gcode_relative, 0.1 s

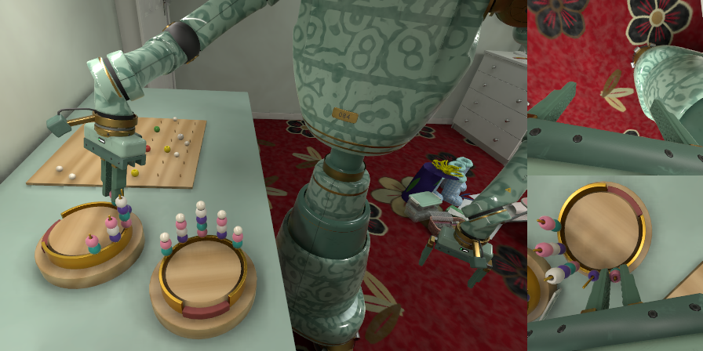R 561 -290 910, 25 -1 -97, -3 -100 0, 16. L 88 354 655, -1 1 -100, 0 -100 -1, 110. Base. Camera 803 160 1282, -72 -39 -57, -53 85 8

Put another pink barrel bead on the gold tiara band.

T1 G91 G1 X-0.6 Y-0.4 Z-0.6 A0.0 B0.0 C0.0 S26.0
